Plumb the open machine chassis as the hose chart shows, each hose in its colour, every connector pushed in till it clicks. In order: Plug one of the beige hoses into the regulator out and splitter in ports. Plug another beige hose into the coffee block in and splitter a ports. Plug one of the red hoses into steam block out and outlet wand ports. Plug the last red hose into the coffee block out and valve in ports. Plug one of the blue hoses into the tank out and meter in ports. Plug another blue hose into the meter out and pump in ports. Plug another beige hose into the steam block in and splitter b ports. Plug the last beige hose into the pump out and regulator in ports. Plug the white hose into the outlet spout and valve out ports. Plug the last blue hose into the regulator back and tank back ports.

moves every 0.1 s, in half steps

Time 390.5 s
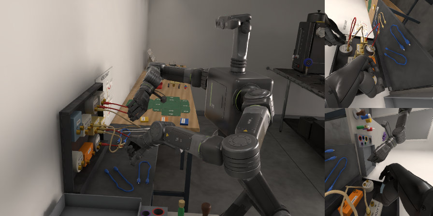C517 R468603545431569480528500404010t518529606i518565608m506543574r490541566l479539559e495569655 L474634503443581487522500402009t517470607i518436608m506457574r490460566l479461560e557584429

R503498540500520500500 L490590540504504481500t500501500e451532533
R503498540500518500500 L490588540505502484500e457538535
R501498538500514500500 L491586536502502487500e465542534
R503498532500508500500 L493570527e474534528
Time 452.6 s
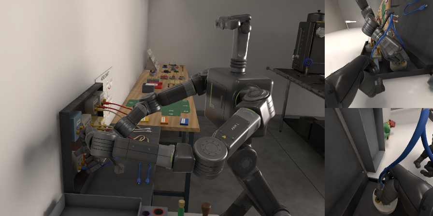C517 R433644505428569501498500400000t518539604i519554607m507545563r490543556l478542551e489602604 L433610486420554528478518404007t517469606i518437607m506457573r490460565l479461559e540591441

L522444551476480482500e503422475
L516448559475478479500i499497501
L514454565478480479500
L507468568486486485500
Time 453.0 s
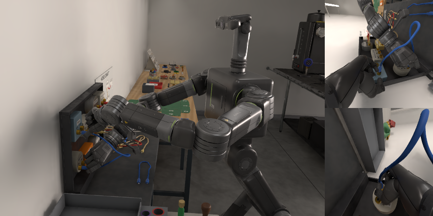C517 R434644505428569501498500400000t518539604i519554607m507545563r490543556l478542551e489602603 L437600497426567506494503400009t517470606i518436607m506457574r490460566l478461560e538575439

L502484558493492492500
L501494536
hold
hold
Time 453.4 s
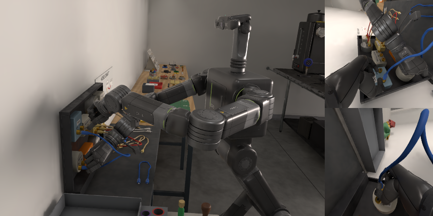C517 R434644505428569501498500400000t518539604i519554607m507545563r490543556l478542551e489602603 L437598504428569502498500400009t517470606i518435607m506457574r490460566l478461560e535571441

hold
L498514506
L493528510500500503500
L494532508499500504500
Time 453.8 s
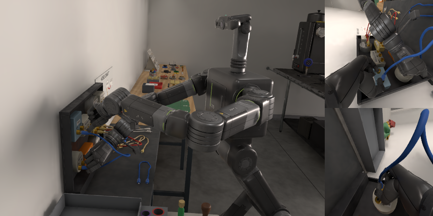C517 R434644505428569501498500400000t518539604i519554607m507545563r490543556l478542551e489602603 L436601505428569502498500400009t517470606i518435607m506457574r490460566l478461560e534573442

L499524504499500504500
L502518504500500503500e505504496
L500512503e500500500
L500504503e499504502
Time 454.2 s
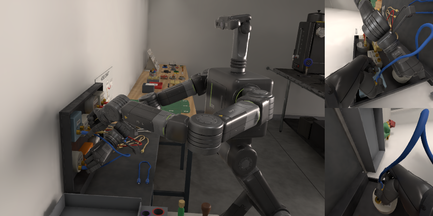C517 R434644505428569501498500400000t518539604i519554607m507545563r490543556l478542551e489602603 L436606505426567502498500400009t517470606i518435607m506457574r490460566l478461560e535574442

Le499506502
hold
hold
Lt500495500i500504500
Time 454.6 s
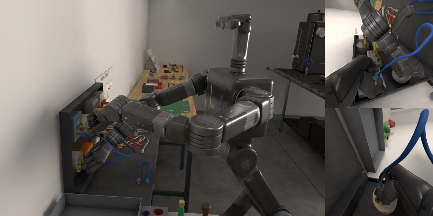C517 R434644505428569501498500400000t518539604i519554607m507545563r490543556l478542551e489602603 L436606505426568502498500400009t517470606i518436607m506457574r490460566l478461560e535575442

hold
Li500505500
Li500505500
Lt500499500i500505500
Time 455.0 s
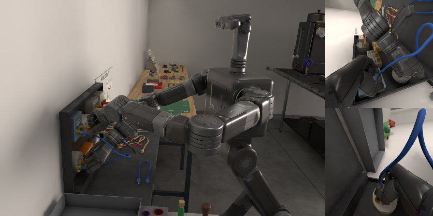C517 R434644505428569501498500400000t518539604i519554607m507545563r490543556l478542551e489602603 L436606505426568502498500400001t517465607i518442608m506457574r490460566l478461560e535575442

Lt500498500i500505500
Lt500497500i500505500
Lt500502500i500505500
Lt501498498i501503498
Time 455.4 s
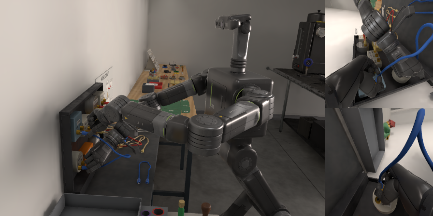C517 R434644505428569501498500400000t518539604i519554607m507545563r490543556l478542551e489602603 L436606505426568502498500400000t517466607i519446609m506457574r490460566l478461560e535575442

Lt501491495i502509495m500500497r500500497l501500498
Lt501487494i502510493
Lt501492496i501507496m500500497r500500497l501500497
Lm500500497r500500497
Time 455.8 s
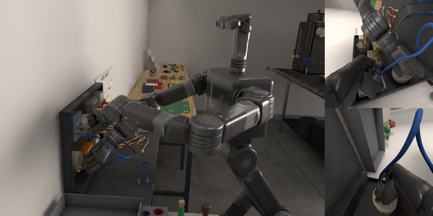C517 R434644505428569501498500400000t518539604i519554607m507545563r490543556l478542551e489602603 L436606505426568502498500400000t518465607i520446608m506457571r490460563l479461557e535575442

Lt500492496m500500497r500500497l501500497
Lt501491496m500500497r500500497
hold
Li501508495m500500497r500499497l500500498
hold
Lm500500497r500499498l500499498
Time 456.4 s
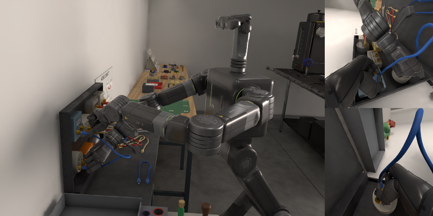C517 R434644505428569501498500400000t518539604i519554607m507545563r490543556l478542551e489602603 L436606505426568502498500400000t518465607i519446608m507457565r490459558l479461553e535575442

hold
L499498504m500499498r499499498l500499499
hold
Lt501490495i502509495m500499499r500499499l500499499
Lt501489494i502510494r500498499l500499499
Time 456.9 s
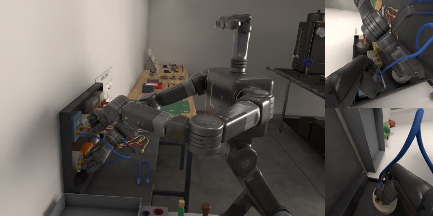C517 R434644505428569501498500400000t518539604i519554607m507545563r490543556l478542551e489602603 L436606505426568502498500400000t518465607i519446608m507456563r490458556l478459552e535575442

Lt501487493i502512493
hold
Lt501486493i501512492
Lt500490495i500508494m500500502r500501502l500501501
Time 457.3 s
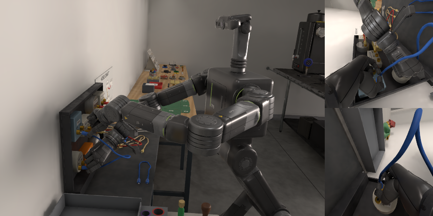C517 R434644505428569501498500400000t518539604i519554607m507545563r490543556l478542551e489602603 L436606505426568502498500400000t518465607i520447609m507455563r490457556l478458551e535575442

Lt500498498i500499498m500501507r500502506l501502506
Lt500504500i499491499r500501506l501502505
Lt499506501i498490500m500501508r500501504l500501503
Lt499505501i498492501m500500506r500500502l500500502
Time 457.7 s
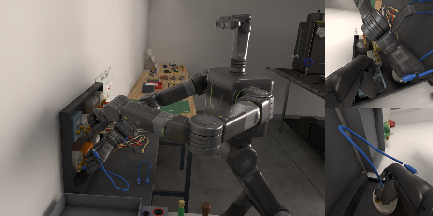C517 R433644505428569501498500400000t518539604i519554607m507545563r490543556l478542551e489602603 L435606505426567502498500400004t518467607i518439608m507457571r490459562l479461556e534575442

Lm500500503r500500502
Lm500500501r500500502
Lr500500502l500500502
hold
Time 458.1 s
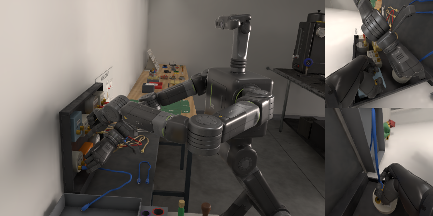C517 R433644505428569501498500400000t518539604i519554607m507545563r490543556l478542551e489602603 L435606505426568502498500400007t517469607i518436608m507457574r490459564l478461558e534575442

Lr500501501
Lr500501501l501500501
Lr500501501
hold
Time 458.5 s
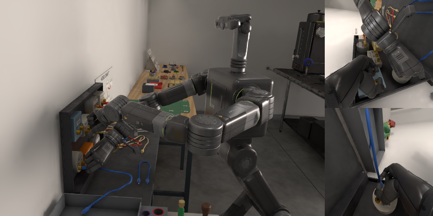C517 R433644505428569501498500400000t518539604i519554607m507545563r490543556l478542551e489602603 L435606505426568502498500400008t517469607i518436608m507457574r490460566l479461560e535575442

hold
Rt502516491i503484490m500500501r500500501 Lt500502500i500499500
Rt500506497i501494496m500499505r500499502l501499503
Rt500494501i499507500m500499509r500499505l501498507
Rt499490502i498511501m499500507r500498505l500498505
Rt500489502i499511501m499500505
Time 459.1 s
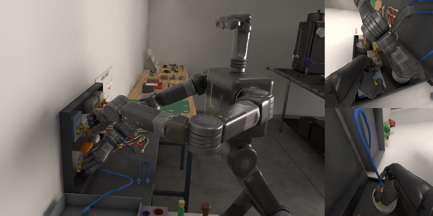C517 R433643505428569502498500400006t517532606i518562607m506544571r490541561l478539557e489601603 L435606505426568502498500400010t517471607i518435608m507457574r490460566l479461560e535575442

Rt500493501i499508501m500499503r500500502l500500502
Rt500498500i500502500m500500502r500500502
Rm500500502r500500502
R510488503r500500502l501500501
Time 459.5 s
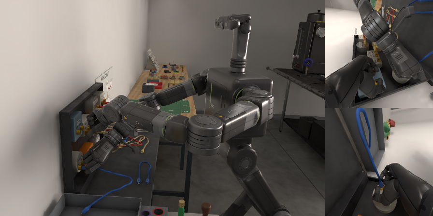C517 R433643506428569502498500400012t517528606i518567608m506543574r490541564l478540558e489601604 L435606505426568502498500400010t517471607i518435608m507457574r490460566l479461560e535575442

R523474502i500499500r500500502
R542462511 L508502496
R559462528r500499501l500500501 L520510483
R571470545r500499501 L530526463500496500500
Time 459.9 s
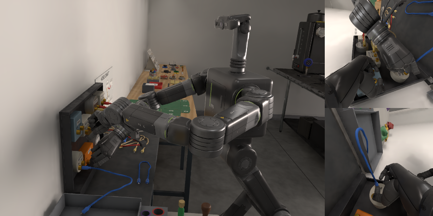C517 R442637509428569501498500400012t517528606i518566608m506543575r490541566l479539560e488601608 L438608503426568502498500400010t517471607i518435608m507457574r490460566l479461560e536576440

R578480556e505506561 L536542447500490497500
R582486561e506506562 L535558439500486493500
R582490564e510508560 L532566437500482490500
R582492564 L529572434500480490500
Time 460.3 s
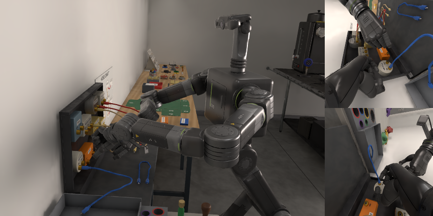C517 R459634521428569501498500400012t517528606i518566608m506543575r490540566l479539560e490603621 L445621489430571494509500400010t517471607i518435608m507457574r490460566l479461560e546579434

R579492561 L526572435500478490500e538510479
R570492554 L525574436501480488500e532512484
R557494544 L524570438502482491500
R537496530 L520564445500488493500
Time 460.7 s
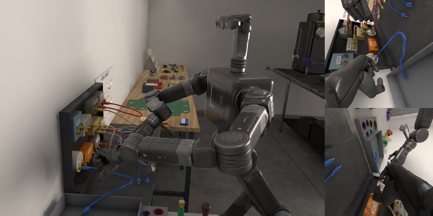C517 R472633531428569501498500400012t517528606i518566608m506543575r490540566l479539560e493605631 L450636475436576486522500403010t517471607i518435608m507457574r490460566l479461560e553582430

R518500516 L518552456500494497500
L510532473
R502498501 L506514489
L503500500
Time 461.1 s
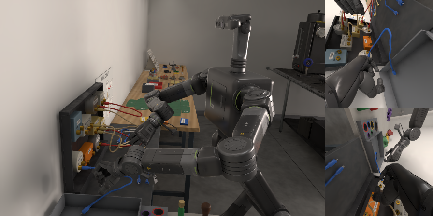C517 R473633532428569502498500400012t517528606i518566608m506543575r490540566l479539560e493605632 L451642470437576485524500403010t517471607i518435608m507457574r490460566l479461560e556586429

hold
hold
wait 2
L494506498502496497500
L486516495506492495500
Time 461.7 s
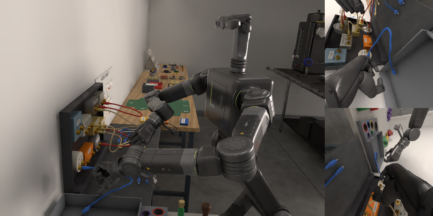C517 R473633532428569502498500400012t517528606i518566608m506543575r490540566l479539560e493605632 L451643470439577485525501403010t517471607i518435608m507457574r490460566l479461560e556586429

L484518495512486491500
L485516496518480489500
L490512497522476487500
L492512497522474487500
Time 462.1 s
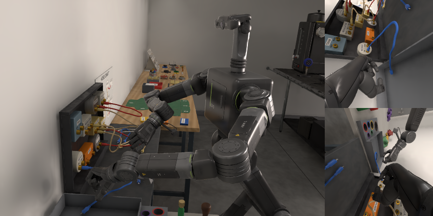C517 R473633532428569502498500400012t517528606i518566608m506543575r490540566l479539560e493605632 L448647468447584487539511409010t517471607i518435608m507457574r490460566l479461560e553589431

L491510498523474489500
L491512498524476491500e494504505
L491510498527476490500
L492510497526476492500
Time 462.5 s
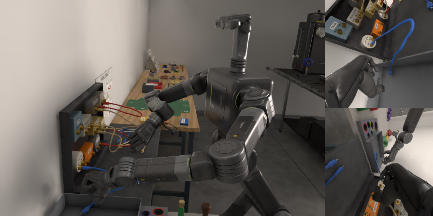C517 R473633532428569502498500400012t517528606i518566608m506543575r490540566l479539560e493605632 L446650468456590495556523420010t517471607i518435608m507457574r490460566l479461560e551590432

L493512500528476493500
L494512501526478495500
L493512502528478496500
L494514501528478499500
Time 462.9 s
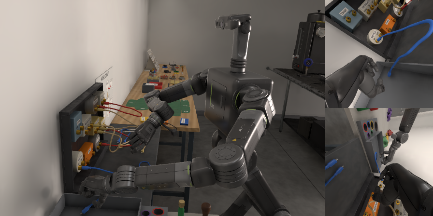C517 R473633532428569502498500400012t517528606i518566608m506543575r490540566l479539560e493605632 L445654468459591506569535437010t517471607i518435608m507457574r490460566l479461560e552594434

L493514502529478501500
L494516505529480501500
L494516508525482503500
L496516509520486503500
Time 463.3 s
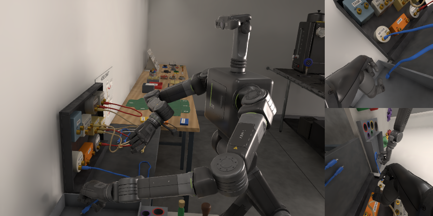C517 R473633532428569502498500400012t517528606i518566608m506543575r490540566l479539560e493605632 L443657469456588518576547454010t517471607i518435608m507457574r490460566l479461560e554602436

L496516512512490504500
L498514516506494502500
L500508513
hold
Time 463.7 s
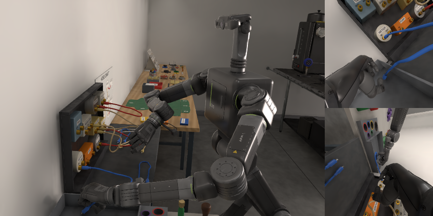C517 R473633532428569502498500400012t517528606i518566608m506543575r490540566l479539560e493605632 L442660471455587520577549460010t517471607i518435608m507457574r490460566l479461560e555607438

L500498503
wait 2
L500508510502500501500
L497518518502498501500
L498520523
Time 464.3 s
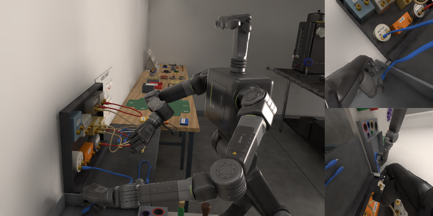C517 R473633532428569502498500400012t517528606i518566608m506543575r490540566l479539560e493605632 L442662473455587520577550460010t517471607i518435608m507457574r490460566l479461560e554609440

L500514520
L501510516500498500500
L502506514
L501502508
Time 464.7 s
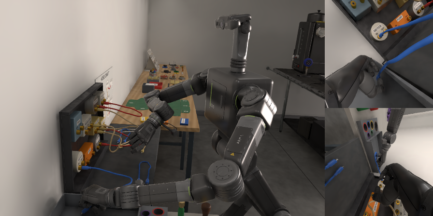C517 R473633532428569502498500400012t517528606i518566608m506543575r490540566l479539560e493605632 L442665476454587520578550461010t517471607i518435608m507457574r490460566l479461560e553610441

hold
hold
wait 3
L503496500
hold
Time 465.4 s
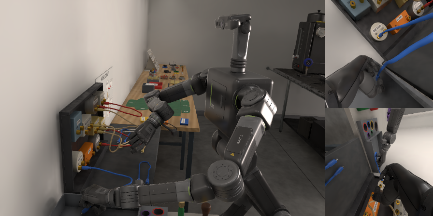C517 R473633532428569502498500400012t517528606i518566608m506543575r490540566l479539560e493605632 L442665476454587520578550461010t517471607i518435608m507457574r490460566l479461560e553611441

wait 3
L502498504
hold
hold
L502498501
hold
hold
Lt500495500i500505500
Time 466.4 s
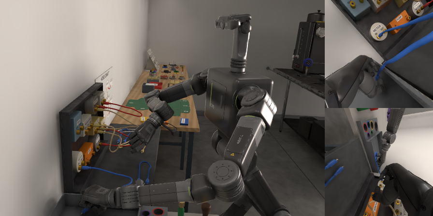C517 R473633532428569502498500400012t517528606i518566608m506543575r490540566l479539560e493605632 L442665476454587520577550461010t517471607i518435608m507457574r490460566l479461560e554611441

hold
Li501505500
Li501506500
Li501505500
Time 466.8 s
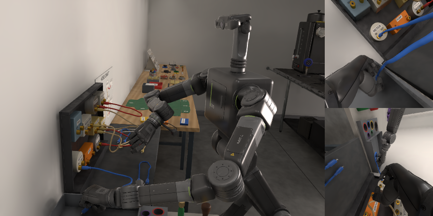C517 R473633532428569502498500400012t517528606i518566608m506543575r490540566l479539560e493605632 L442665476454587520578550461002t517466607i518442608m507457574r490460566l479461560e554611441

Lt500498500i500506500
Lt500497499i500505499
Lt500497500i500501500
Lt500496499i500500499
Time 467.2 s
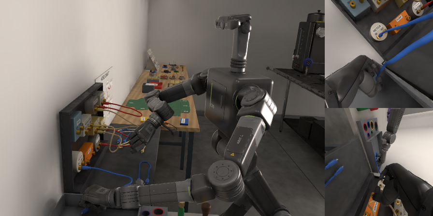C517 R473633532428569502498500400012t517528606i518566608m506543575r490540566l479539560e493605632 L442665476454587520577550461000t517464607i519446609m507457574r490460566l479461560e554611441

hold
Lt500495499
hold
Lt500498500
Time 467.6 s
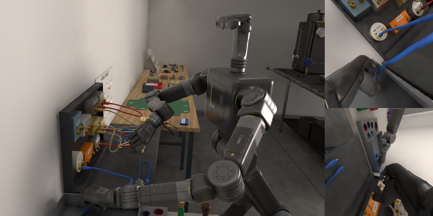C517 R473633532428569502498500400012t517528606i518566608m506543575r490540566l479539560e493605632 L442665476454587520577550461000t517462607i518444609m507457574r490460566l479461560e554611441

Lt501496497i501506497m500500499r500500499l500500499
Lt502493495i502509495m500500497r500500497l500500497
hold
Lt501493496m500500497r500500497l501500497
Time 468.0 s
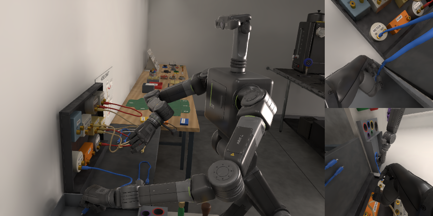C517 R473633532428569502498500400012t517528606i518566608m506543575r490540566l479539560e493605632 L442665476454587520577550461000t518462606i519445608m507457572r490460563l479461557e554611441

Lt500496498i500505498m500500497r500500497
Lm500500497l500500498
Lr500499498l500499498
Li501505497m500499498
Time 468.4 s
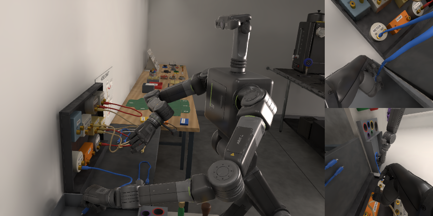C517 R473633532428569502498500400012t517528606i518566608m506543575r490540566l479539560e493605632 L442665476454587520577550461000t517462606i519445608m507456567r490459560l479460554e554611441

Lt501494497i501506497
Lr499499499
Lt501493497i502507496m500500499
Lt501492496r500499499l500499499
Lt501493497i501507496m500500498r500499499
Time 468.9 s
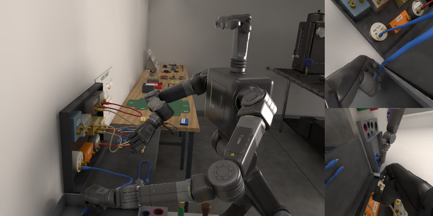C517 R473633532428569502498500400012t517528606i518566608m506543575r490540566l479539560e493605632 L442665476454587520577550461000t518462606i520445608m507456566r490458559l478459553e554611441

L501494498t500496498i499504498m499500500
L503482490m500500501r500500501l500501501
L504466481497502500500m500500503r500501502
L507444473490508500500l501501502e499444467
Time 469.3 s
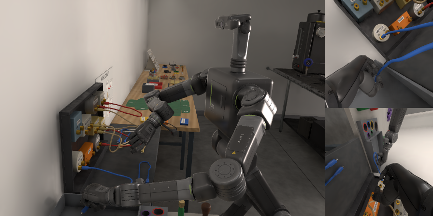C517 R473633532428569502498500400012t517528606i518566608m506543575r490540566l479539560e493605632 L442661473454587519577549460000t517462606i519445608m507456567r490459560l478460554e554608439

L511428476484514498500
L511418488477520498500m500500501r500500501
L512420504474524498500l500500501
L514428515473526500500r500500501
